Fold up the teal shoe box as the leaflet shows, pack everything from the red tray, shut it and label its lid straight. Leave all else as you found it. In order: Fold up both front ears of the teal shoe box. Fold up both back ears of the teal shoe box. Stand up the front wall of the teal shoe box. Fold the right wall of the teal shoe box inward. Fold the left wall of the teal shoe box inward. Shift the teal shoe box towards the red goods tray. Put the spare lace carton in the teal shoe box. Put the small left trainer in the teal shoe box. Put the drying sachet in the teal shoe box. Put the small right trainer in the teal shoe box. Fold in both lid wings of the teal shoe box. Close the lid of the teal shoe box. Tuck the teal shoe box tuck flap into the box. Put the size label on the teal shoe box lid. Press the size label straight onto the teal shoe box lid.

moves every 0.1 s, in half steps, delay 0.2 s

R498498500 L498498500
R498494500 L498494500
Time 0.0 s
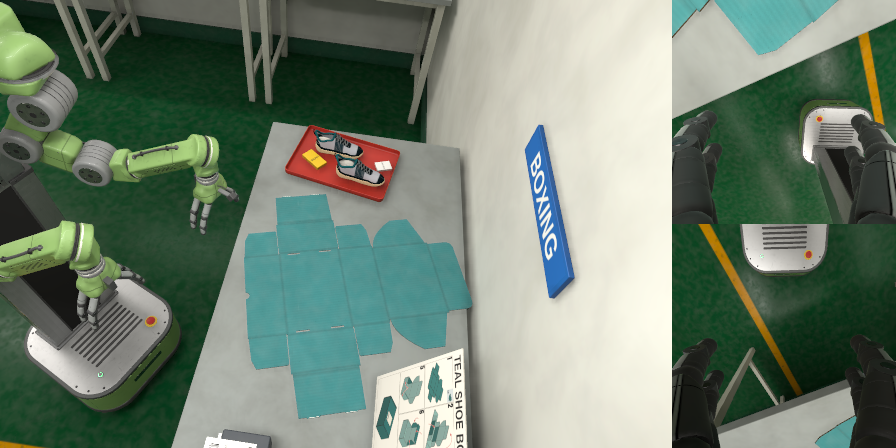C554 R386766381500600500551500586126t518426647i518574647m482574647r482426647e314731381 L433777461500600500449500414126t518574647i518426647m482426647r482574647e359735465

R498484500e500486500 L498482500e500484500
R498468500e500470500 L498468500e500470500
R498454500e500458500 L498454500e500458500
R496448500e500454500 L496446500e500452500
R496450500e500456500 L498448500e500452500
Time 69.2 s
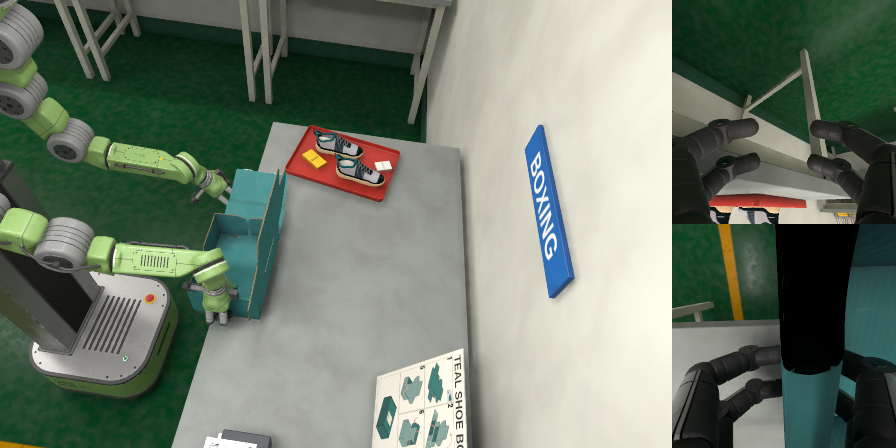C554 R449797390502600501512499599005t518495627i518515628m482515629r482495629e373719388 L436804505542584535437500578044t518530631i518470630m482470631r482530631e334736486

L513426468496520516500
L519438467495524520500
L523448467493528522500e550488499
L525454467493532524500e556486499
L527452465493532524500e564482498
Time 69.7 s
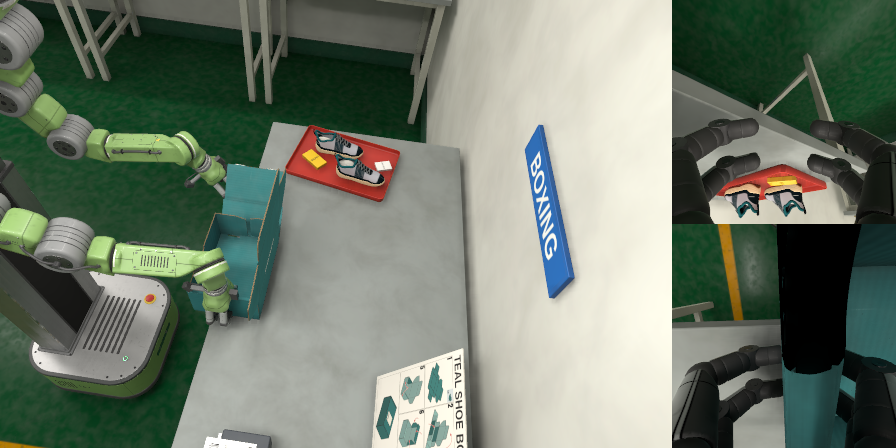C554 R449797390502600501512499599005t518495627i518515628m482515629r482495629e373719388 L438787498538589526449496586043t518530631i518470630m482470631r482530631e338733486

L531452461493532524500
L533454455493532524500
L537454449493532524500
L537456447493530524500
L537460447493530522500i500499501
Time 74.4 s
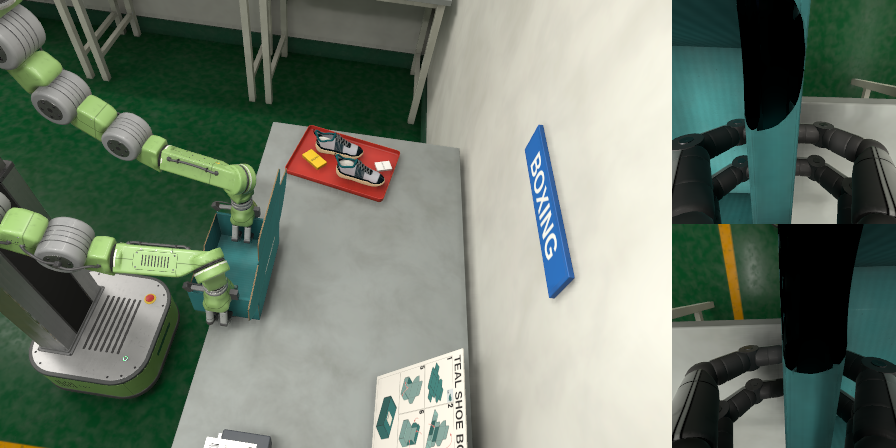C554 R449797390502600500512499599005t518495627i518515628m482515629r482495629e373719389 L456796456501600500511500599007t518508623i518486625m482485625r482507627e382718474

L496516494t500497499i500513493m500514493r500478487
L496520494t500499499i500505498m500505498r500491496
R492518502 L494524494t500501500i500500501m500500501r500499500
L494528494i500500501m500499500
L492528496i500499500m500499500r500499500
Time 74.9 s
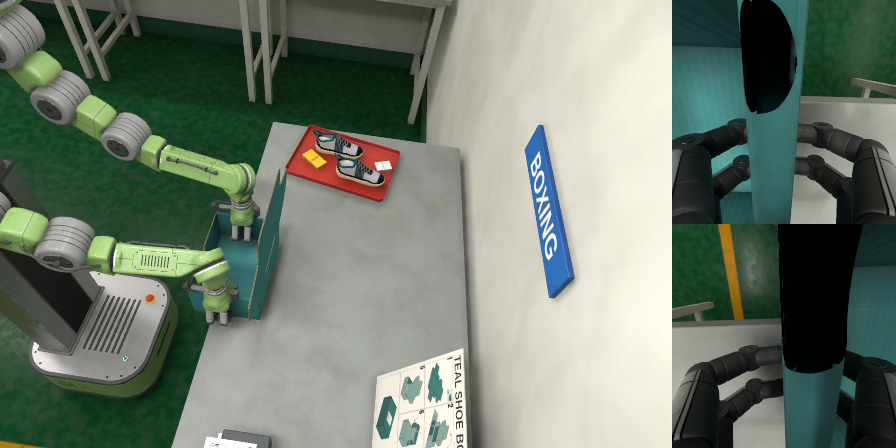C554 R449797390502600500512499599005t518495627i518515628m482515629r482495629e373719389 L456796456502600500511500599006t518508624i518486626m482485626r482507628e382718474

L490532498
L490534498
Lt500499500i500501500
Li500501500r500497499
hold
hold
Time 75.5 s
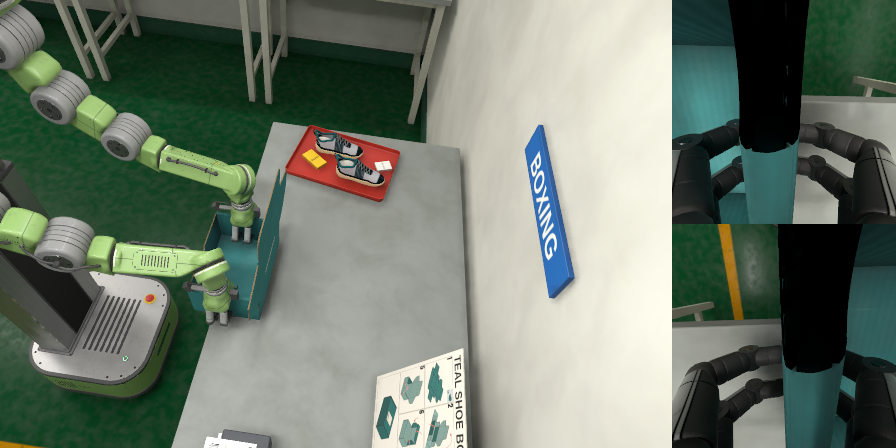C554 R449797390502600500512499599005t518495627i518515628m482515629r482495629e373718389 L456797456502600499512500599008t518509624i518485626m482485626r482508628e382718474

R494514502 L492528496t500505506i500495504m500500504r500502502
R496510502 L496520496i500495505m500500505
R498506502 L500514494r500502502
R500504502 L504508494t500502502m500503502r500501501
R500502502 L504504494m500505500
R500500502 L502504496m500505500
Lt500497499i500505498m500505498r500495498
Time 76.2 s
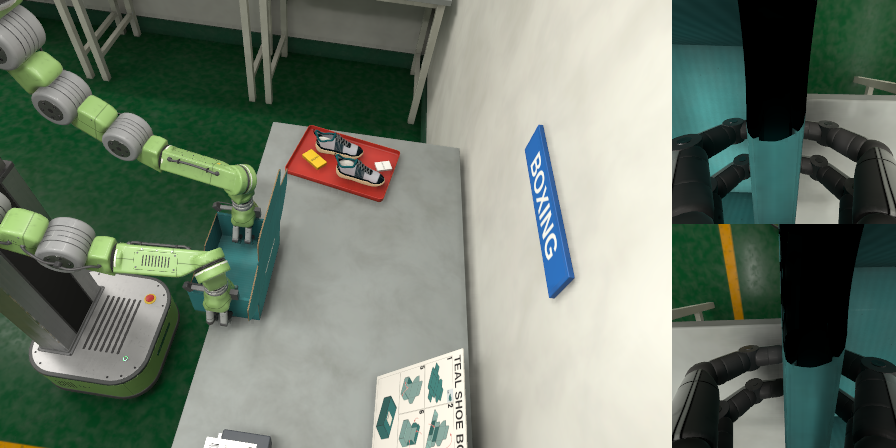C554 R449797389501600500512500599005t518495628i518515629m482515629r482494629e373719389 L457796456501600499512501599018t518514631i518480631m482486631r482511630e383718474

Lt500489494i500517491m500515490r500484490
L496504498t500483488i500526483m500523481r500476481
R496498504 L496500498t500484488i500524483m500526479r500474479
R496486504 L496488498t501486490i500520487r500474479
R496474504 L496474500
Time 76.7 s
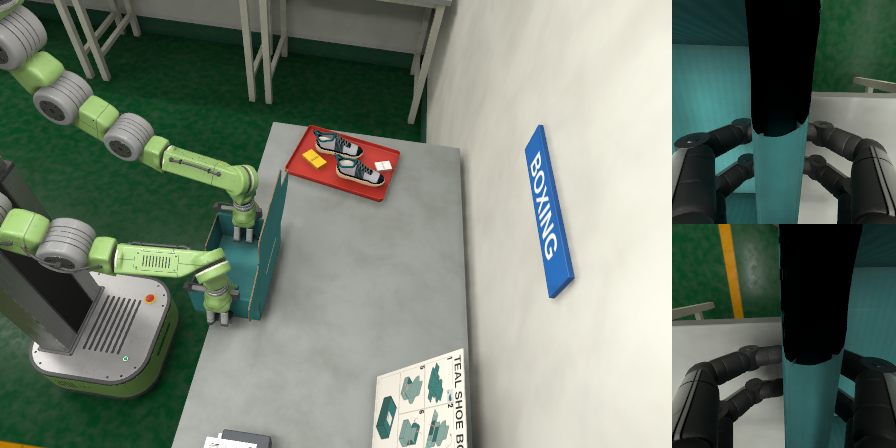C554 R449797389501600500512500599005t518494628i518515629m482515629r482494629e372719389 L457796455501600499512501599005t518509629i518488627m482488630r482509630e383717473

R494462516 L494464510i500520486
R487462530 L487462524r500474478
R477472557 L479472551t499486489
R470484579 L472486573
R466492591 L468492585
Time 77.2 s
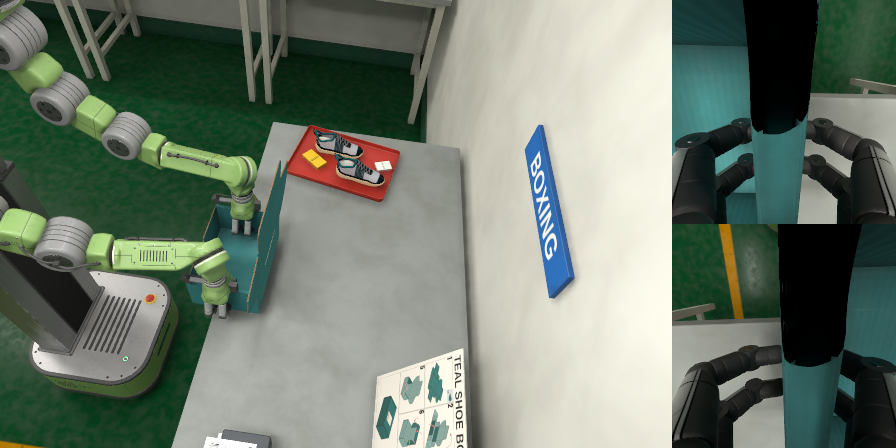C554 R448790393501600500512500599005t518494628i518515629m482515629r482494630e371719390 L456790459500600500512500599005t519509629i518488628m482488630r482509630e381718475

R468494593 L468494585e465524533
R468494591 L468494585e467522531
R468492589 L468492583e469518529
R468492587 L468492581
R468494585 L468494577
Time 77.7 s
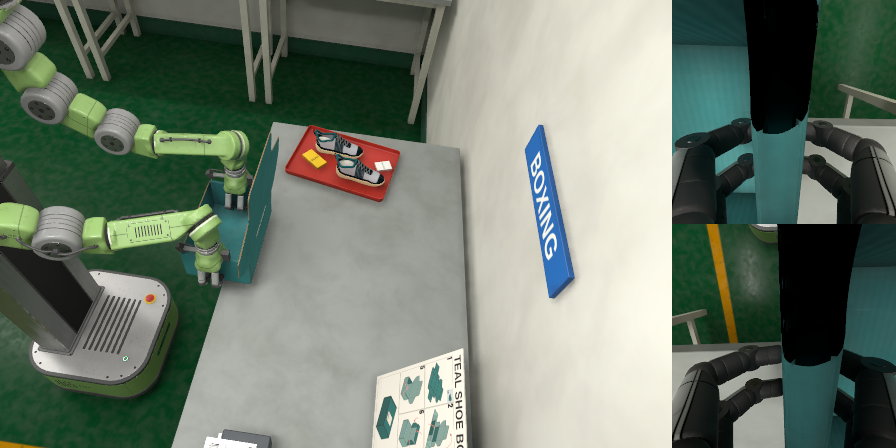C554 R440788416501600500512500599005t518494628i518515629m482515629r482494630e364721398 L447788482500600499512501599005t518508629i518488628m482488630r482509630e371724484

R474494567 L476494561
R481494547 L483494540
R491496524 L492496518
hold
hold
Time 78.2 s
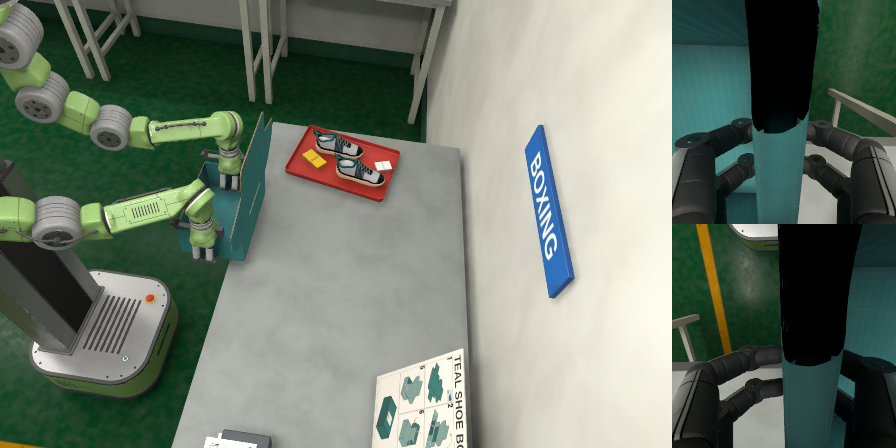C554 R433787432501600500512500599005t518494628i518515629m482515629r482494630e361721404 L441788498500600499512501599005t518508629i518488628m482488630r482509630e365726490

hold
B501500500
L498496496 B504501499
B510504496
B516507493
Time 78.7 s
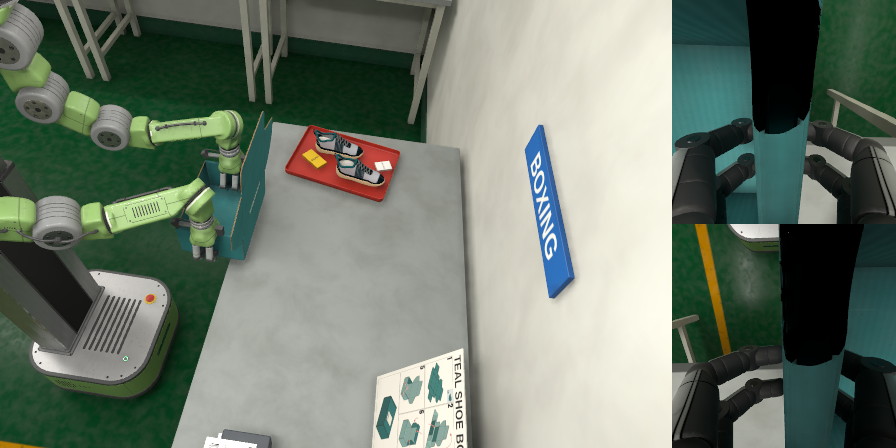C554 R434787432500600500512500599005t518494628i518515629m482515629r482494630e361721404 L441787498500600499512501599005t518508629i518488628m482488630r482509630e365726490

R504500502 B523509491
B530511489
B536513486
B541515483
B545517482
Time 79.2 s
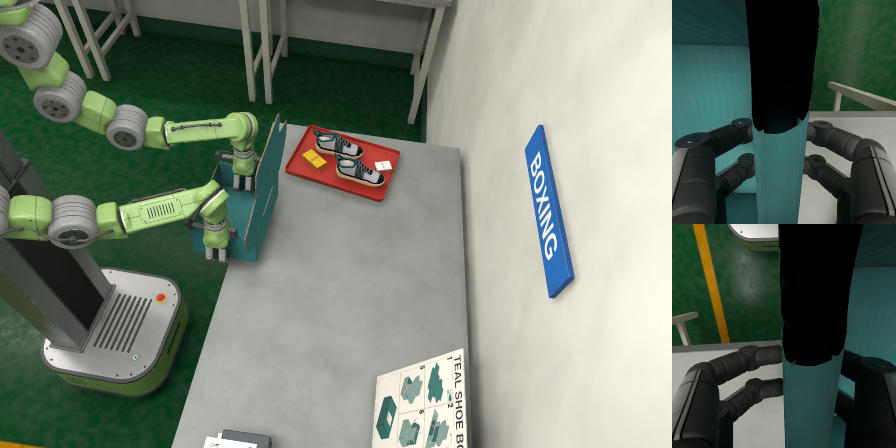C554 R447787431500600500516500599005t518494628i518515629m482515629r482494630e374720406 L457787497500600500516500599005t518508629i518488628m482488630r482509630e381726491

B550518480
B553519479
Li500520487m500526478r500474477 B555520478
B557521478
B557521477
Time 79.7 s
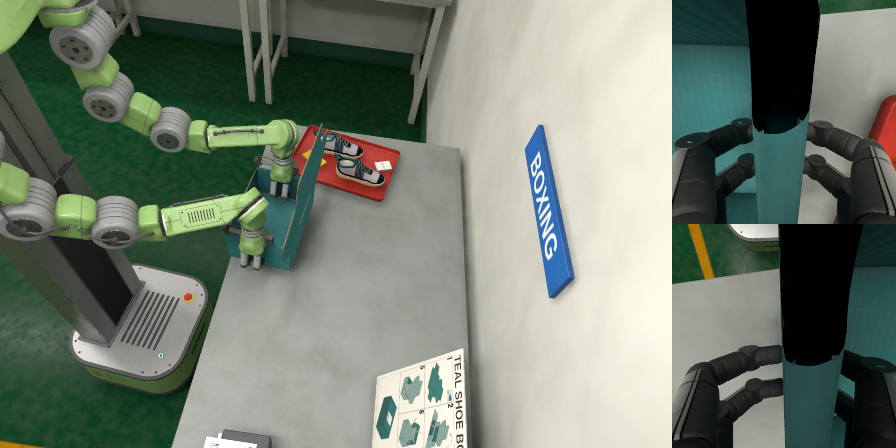C554 R471787427500600500522500598005t518494628i518515629m482515629r482494630e393721406 L485787492500600500522501598005t518508629i518488628m482488630r482509630e405726491

B557521477
B556521478
B555520479
B552519479
B548517480
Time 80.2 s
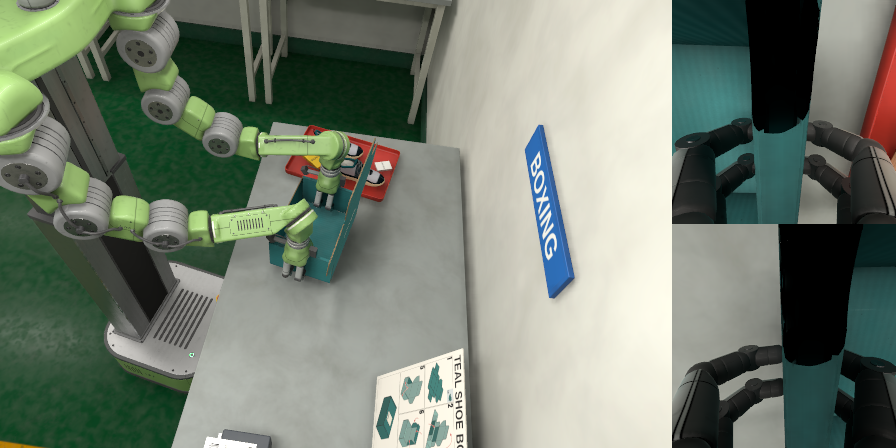C554 R500787420500600500530500595005t518494628i518515629m482515629r482494630e421721406 L520788484499600500530501595005t518508629i518488628m482488630r482509630e440726490

B545516482
B539515485
B534513487
B528511489
B522508491
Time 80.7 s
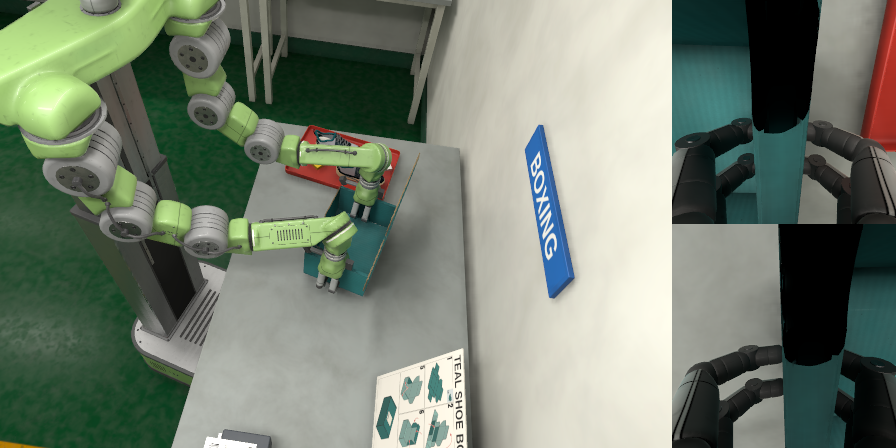C554 R524788413500600500536500593005t518494628i518515629m482515629r482494630e444721404 L548788475499600500536501593005t518508629i518488628m482488630r482509630e469726486

Rt501512490r500525479 B515506494
B508503497
hold
hold
hold
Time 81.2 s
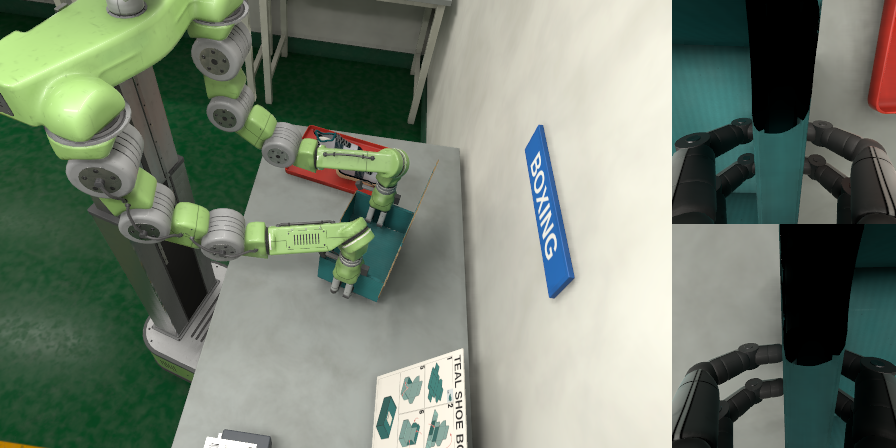C554 R532788410500600500539500592005t519494628i518515629m482515629r482494630e454721403 L558788471499600500538501592005t518508629i518488628m482488630r482509630e481726484

hold
hold
hold
hold
hold
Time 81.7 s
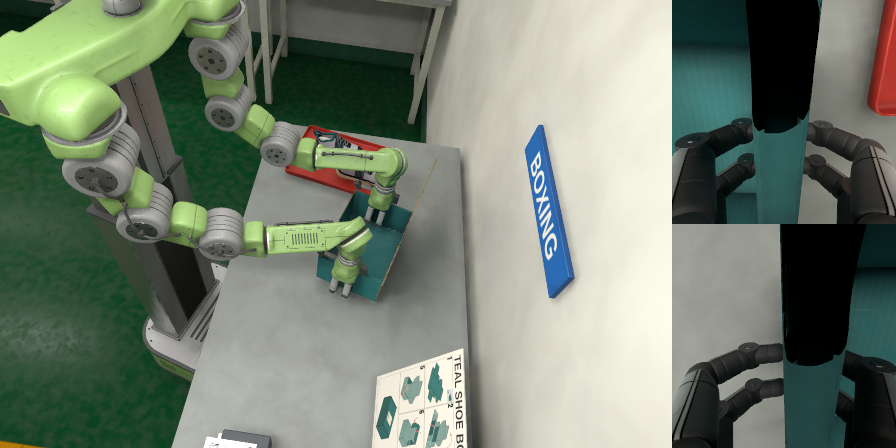C554 R531787410500600500538500592005t519494628i518515629m482515629r482494630e454721403 L557788471499600500538501592005t518508629i518488628m482488630r482509630e481726484

hold
R500502508 L498502502500498498500
R504510514500496500500 L498510508
R506516516 L500518512502496496500i500520488r500474476
R506520516 L500522510
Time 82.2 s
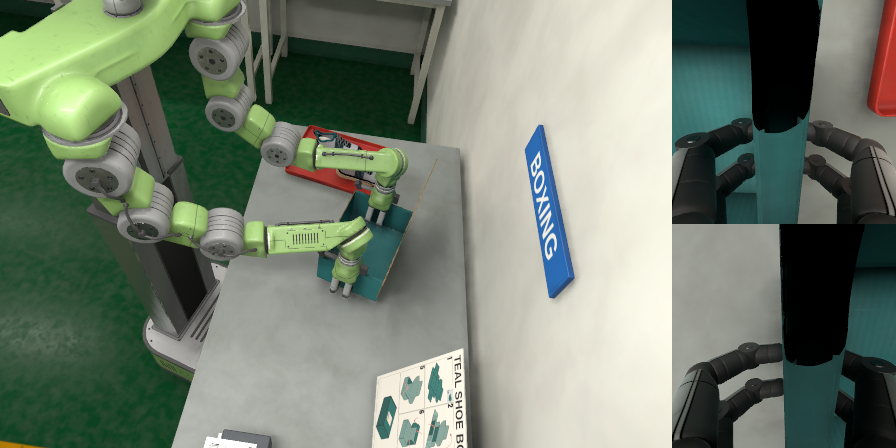C554 R532788411500600500538500592005t519494628i518515629m482515629r482494630e454721403 L557788472499600499538501593005t518509629i518488628m482488630r482508630e481726484

R502522512498498500500 L498522506
R500520508 L498522500
R498518504500498500500 L498520496
R500514502 L498516494
R500508502 L498508494
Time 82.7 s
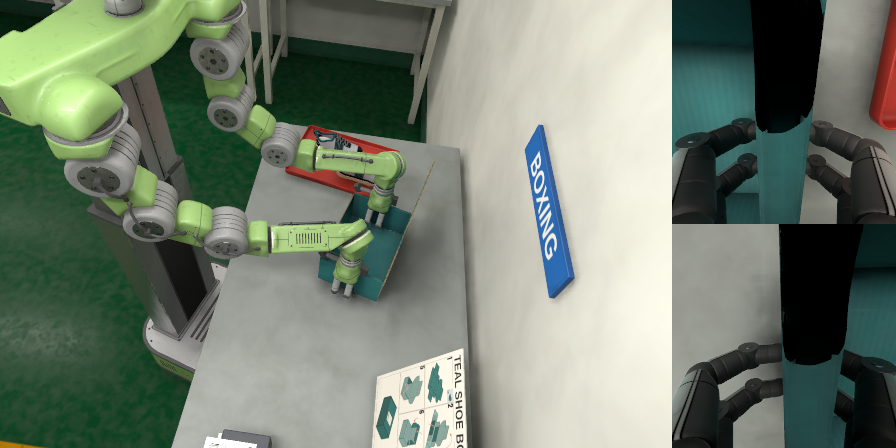C554 R533794413500600500537500593005t519494628i518515629m482515629r482494630e456721404 L557795475500600500537500593005t518509629i518488628m482488630r482508630e480728485

R500500502
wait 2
Rt499509493i501482488m501482488r501520485 Lt500490492i500515491m500521484r500479482
R500498502t500503498i500493497m500493497r500508496 L498500494t500496498i500506498m500508496r500492495
R500498504t500499500i500500501m500501500r500500501 Lt500501500i500500501m500500501r500500501
Rt500498500i500501500r500499500 Lt500501500i500499500m500499500r500501500
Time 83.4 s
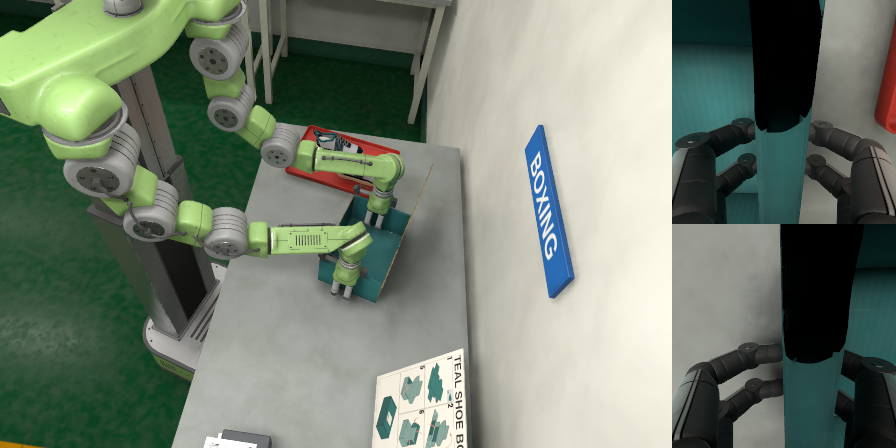C554 R533796413501600500537500593005t519494628i518515629m482515629r482494630e456721404 L557796475500600500537500593005t518509629i518488628m482488630r482509630e480728485

Rt500498500i500502500m500502500r500498500 Lt500502500i500498500m500498500r500502500
Rt500498499i500503499m500503500r500498499 Lt500502499i500497499m500497499r500502499
Rt500493501i500506500m500506500r500494499 Lt500506499i500494500m500494499r500507499
Rt500484502i500511500m500511500r500484499 Lt500513500i500488501m500488499r500515499
Rt500480502i500516505m500516504r500477499 Lt500517501i500483504m500485500r500518500
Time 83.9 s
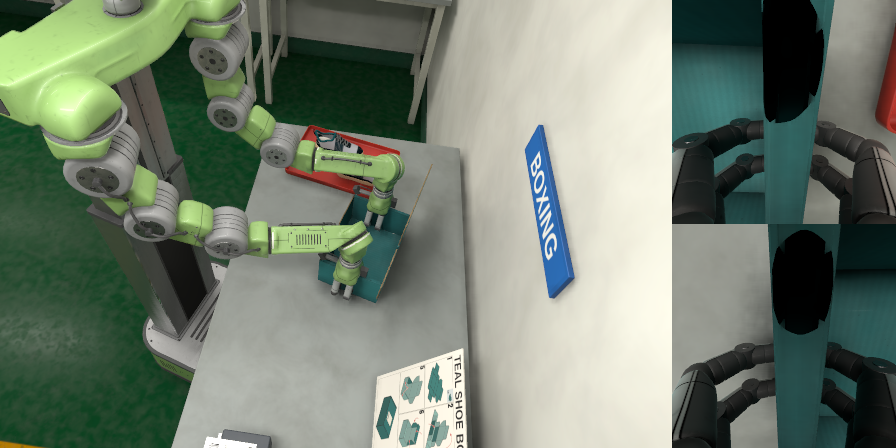C554 R533796413501600500536500593011t519491629i518517629m482517630r482490631e457721404 L557796474501600500536500593010t518512629i518486628m482486631r482512631e480728485

Rt500481504i500519512m500518511r500478504 Lt500517504i500480511m500483505r500519504
Rt500485508i500514513m500513512r500483508 Lt500515509i500485512m500485509r500515509
Ri500509508m500509508r500491508 Li500490508m500490507
Ri500502501m500502501 Li500498501
Ri500498497m500499497 Lr500501501
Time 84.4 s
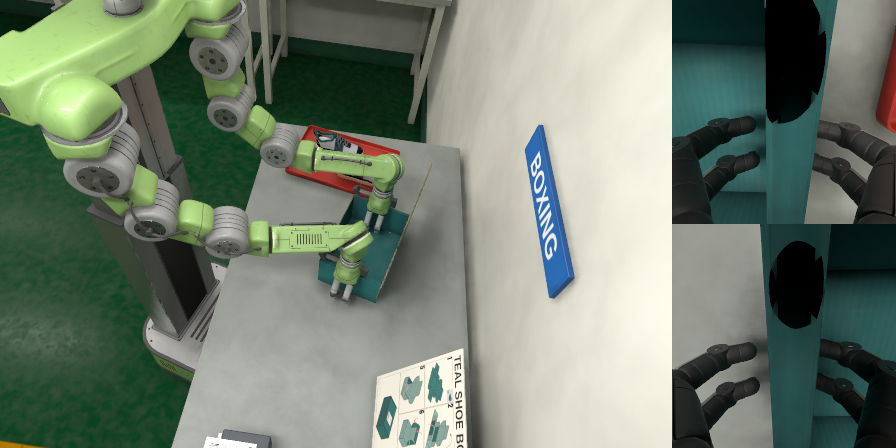C554 R533796414500600500536500593059t519465636i518540642m482538641r482464635e457721404 L557796474501600500536500593057t518535636i518463639m482464637r482535636e480728485

Ri500497496
L496502496
R498500500i500500499
R500502500 L496504496
R500500500 L496502496
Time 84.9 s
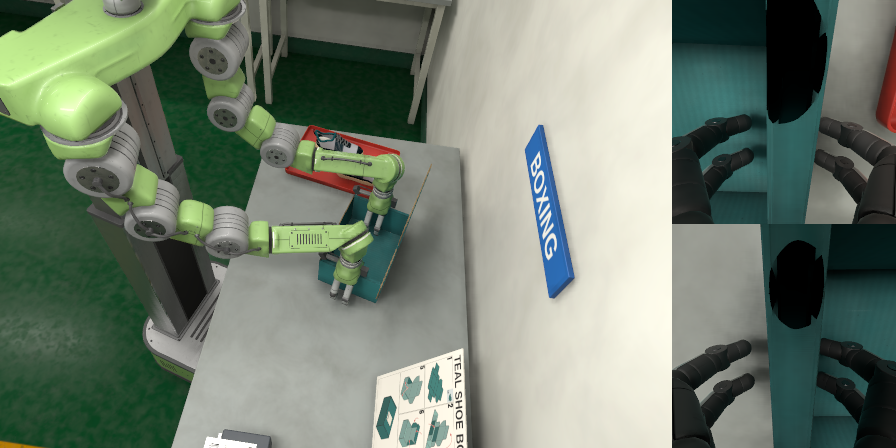C554 R533796414500600500536500593059t519463639i518538639m482538639r482462639e457721404 L557796474501600500536500593059t518538639i518462639m482462638r482538639e480728485

R498486500 L496488496
R496468500 L494470498
R494438500 L494438500
R492412502 L492412500
R490398502 L492398500
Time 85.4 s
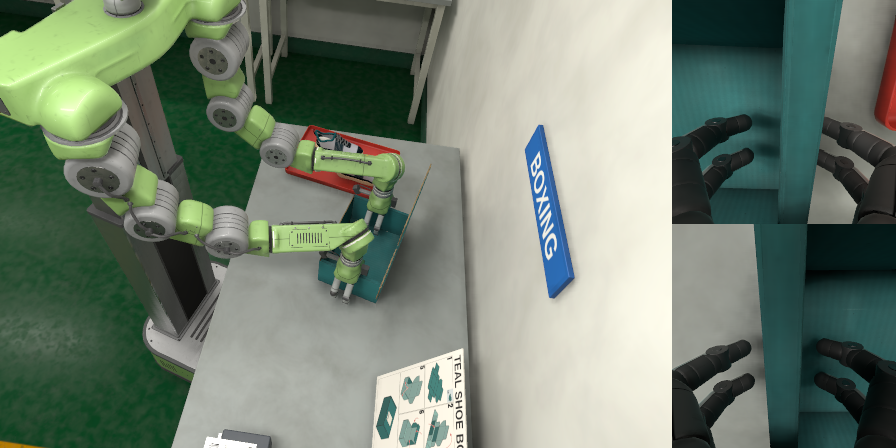C554 R533793414500600500536500593060t519463639i518538639m482538639r482462639e456721404 L557794474501600500537500593059t518538639i518462639m482462638r482538639e480728485

R492400502 L492400502
R494424500 L494422502
R496452500 L498450500
R498476500 L498476500
hold
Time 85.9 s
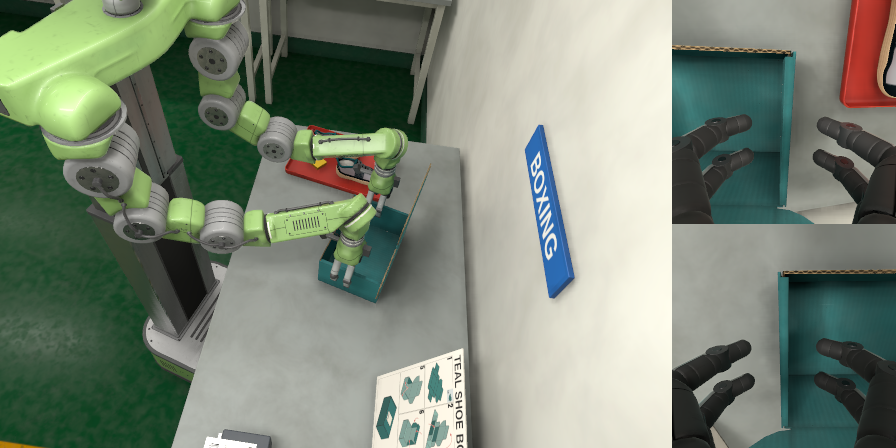C554 R531770414501600500536500593060t519462639i518538639m482538639r482462639e455715404 L555770474502600500536499593060t518538639i518462639m482462638r482538639e479721485

hold
hold
hold
hold
R494500498 L496498498
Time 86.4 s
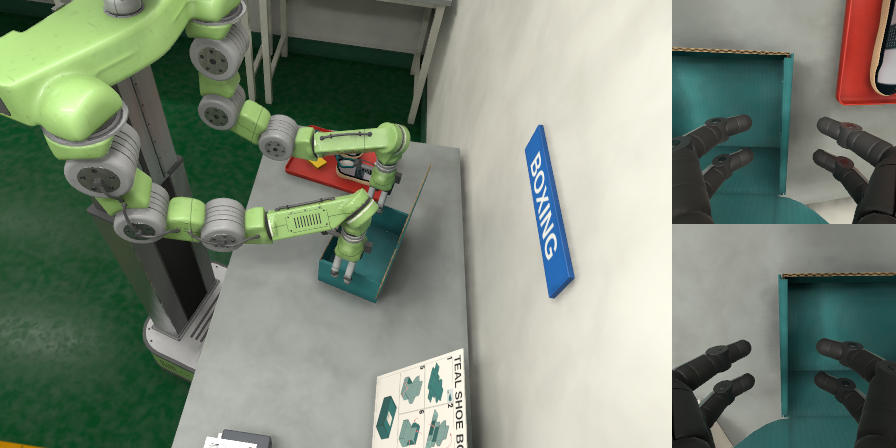C554 R532768414500600500536500593060t519462639i518538639m482538639r482462639e455714405 L555768474501600500536499593060t518538639i518462639m482462638r482538639e479721485

R492498496 L494496498
hold
hold
hold
Lr500501500
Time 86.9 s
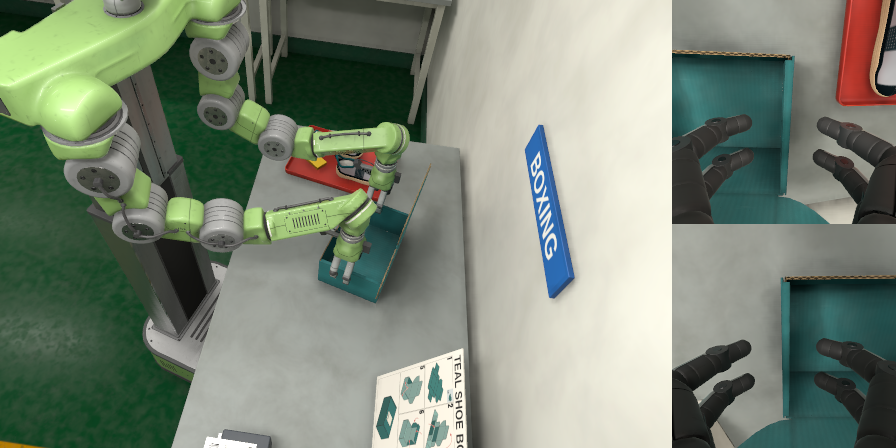C554 R531768414500600500536500593060t519462639i518538639m482538639r482462639e454714404 L555768474501600500536499593060t518538639i518462639m482462638r482538639e479721485

R498500500 Lt500505503i500495503m500495503r500505503
Lt500517508i500483508m500484508r500517508
L496498500t500528508i500472508m500472508r500528508
Lt501529505i500475506m500475506r500525506
Li500479501m500479501r500520501
Lt500509499
Lt500504499i500495499r500505499
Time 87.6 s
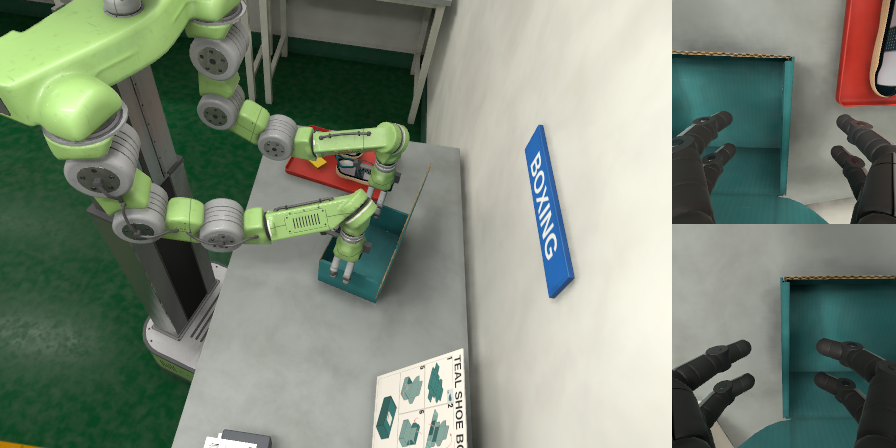C554 R531768414500600500536500593060t519462639i518538639m482538639r482462639e455714404 L555768475501600500536499593119t518569647i518434648m482434647r482566647e479721485

Lt500502500
Lt500501500
Rt499499500
Rt499494503i500505503m500505503r500495503 Lt500499500
Rt500483508i500516508m500516508r500484508
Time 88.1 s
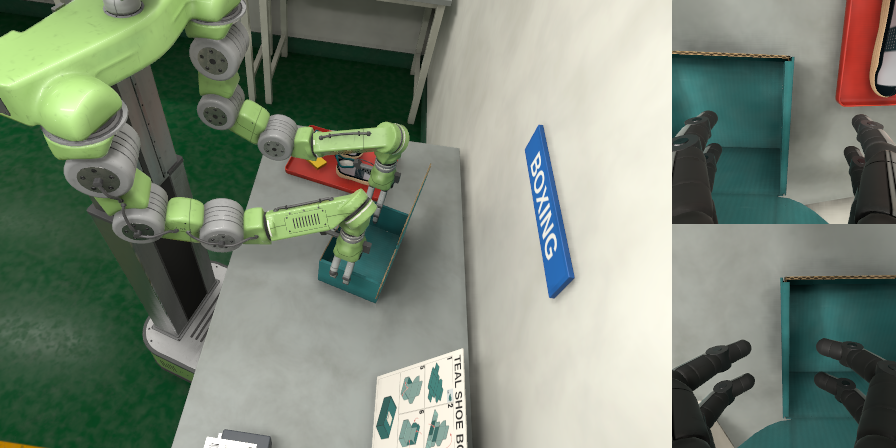C554 R531768414500600500536500593060t519462638i518538639m482538639r482462639e455714404 L555768474501600500536499593126t518574647i518426647m482426646r482574647e479721485

Rt500472508i500527508m500528508r500473508
Rt500472505i500525506m500525506r500475506
Ri500521501m500521501r500479501
Rt500491499i500511499
Rt500496499
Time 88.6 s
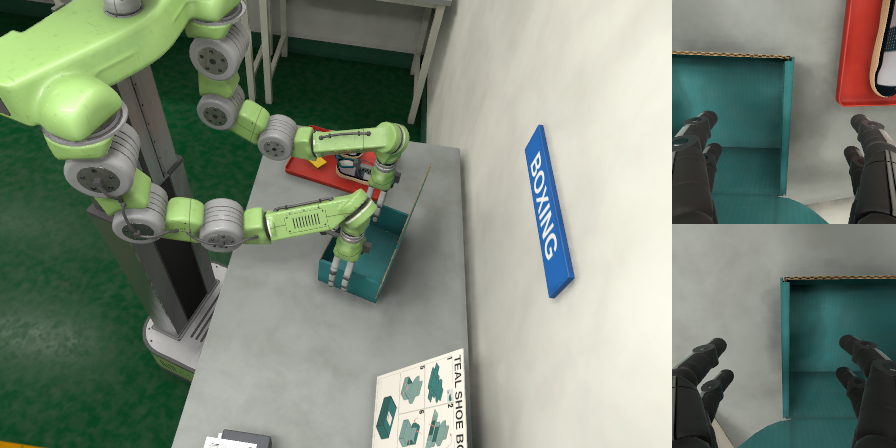C554 R531768414500600500536500593119t518432647i518566648m482566647r482434647e455714404 L555768474501600500536499593126t518574647i518426647m482426646r482574647e479721485

hold
Rt500499500
R496498496t500506501i500497500m500497500r500503500 L496498500t500497500i500503500m500503500r500497500
R492494486t500514500i500492500m500491500r500509500 L490498508500502500500t500492500i500508500m500509500r500491500
R483492470t500512500i500488500m500488500r500512500 L481498523500504500500t500488500i500511500m500512500r500488500
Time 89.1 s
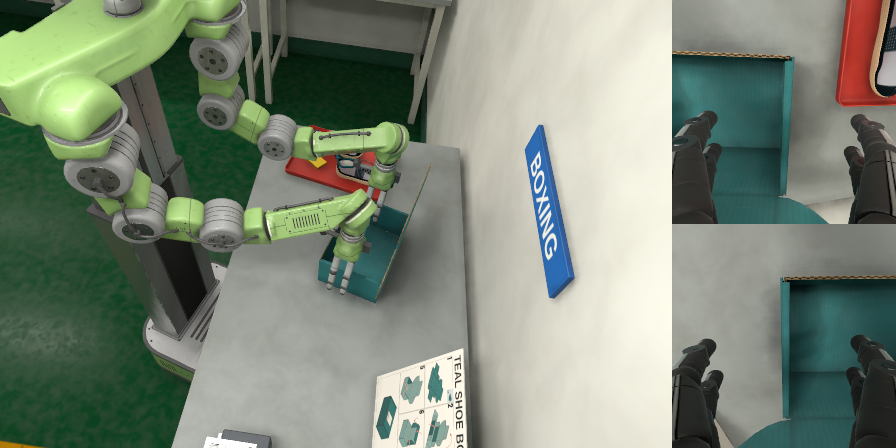C554 R531768414500600500536500593126t518426646i518574647m482574647r482426647e455714404 L555768474501600500536499593126t518574647i518426647m482426646r482574647e479721485

R471486445t500509500i500489500m500489500r500511500 L467496545500510500500t500490500i500511500m500512500r500489500
R460480423t500506500i500489500m500490500r500511500 L456492567500514500500t500492500i500511500m500511500r500489500
R454476407500502500500t500505500i500489500m500490500r500511500 L452492589500518500500t500494500i500511500m500511500r500489500
R451476403t500505500i500489500m500490500r500511500 L457492603500522500500t500495500i500511500m500512500r500489500
R456476405t500505500i500489500m500490500r500511500e471504471 L461494611502522500500t500494500i500511500m500511500r500489500
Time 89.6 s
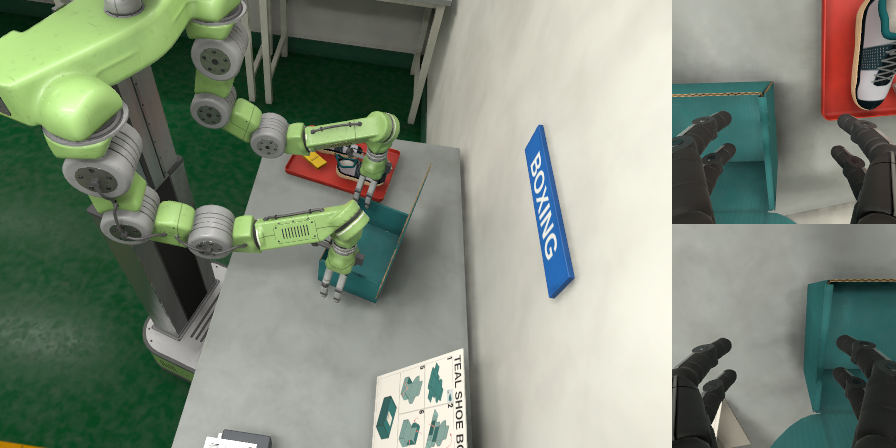C554 R525765401501600500536500593100t518442647i518558647m482559647r482442647e449715400 L548767486501600500544500590102t518559647i518442647m482442647r482558647e473722488

R460478411t500506500i500489500m500489500r500511500e477502473 L461494611502522500500t500493500i500511500m500512500r500489500
R468484433t500507500i500489500m500489500r500511500e483500480 L451496607502522502500t500492500i500511500m500512500r500489500
R479490459t500508500i500488500m500489500r500511500e492498488 L439496600502520500500t500492500i500510500m500505500r500495500
R487494480t500509500i500488500m500489500r500512500e500500494 L422502590502518500500t500492500i500504500m500505500r500495500e478508505
Rt500509500i500488500m500488500r500512500 L414506578502518500500t500491500i500504500m500503500r500496500e452506497
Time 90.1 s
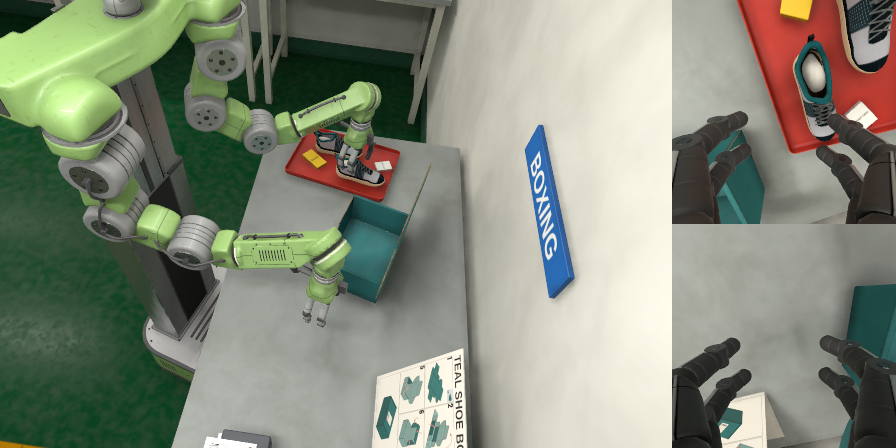C554 R515759380501600500537500593075t518451647i518542647m482543647r482458647e441716393 L536766514501600499561500579075t518549647i518458647m482459647r482541647e465725494

Rt500508500i500490500m500488500r500511500e502496500 L414512562502516500500t500496500i500501500m500501500r500499500e450510489
Rt500510500i500495500m500494500r500506500 L419516546502512500500t500493499i500515498m500515498r500485498
Rt500512500i500496500m500494500r500504500 L439514532502508502500t500498500i500501500m500501500r500499500
Rt500508499i500499499m500498499r500502499 L462508517502506502500t500494499i500506499m500507499r500493499
Rt500508498i500486496m500485496r500514496 L482504506t500499500i500494500m500494500r500506500
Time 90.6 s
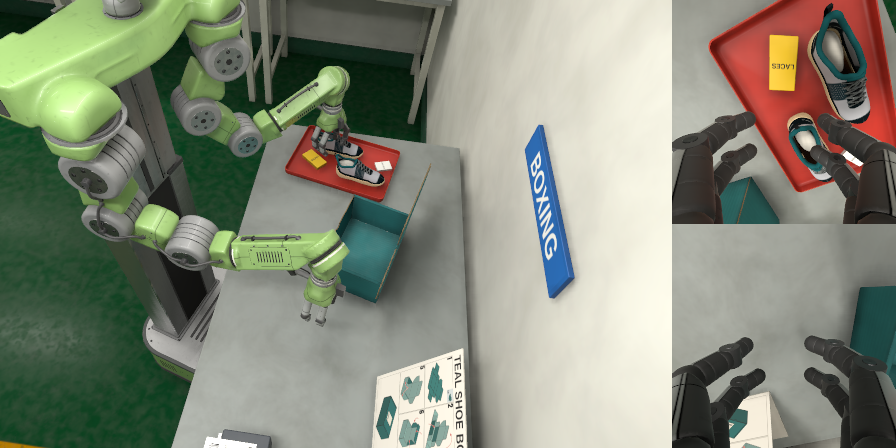C554 R514759378500600500537500593045t518467647i518528647m482529647r482472647e441716392 L514769532502600499572499570053t518538647i518469646m482469646r482531646e451729492

Rt500502500i500499500m500499500r500501500 L494502502m500496500r500504500
Rt500505500i500494499m500493499r500506499
Rt500501501i500506502m500506502r500494502
Ri500504501 L498500500e500490500
Rm500505501 L498512500
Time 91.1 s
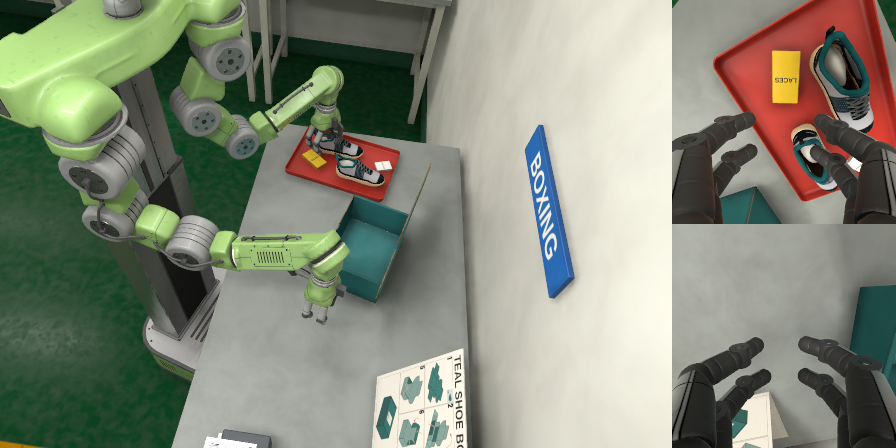C554 R514759378500600500537500593032t518474646i518522646m482521646r482479646e441716392 L512770533501600500573499569057t518537647i518464646m482464646r482536646e450729492

L498528500
Rr500499500 L498554502
L498576504
L496586504
L496582504500498500500
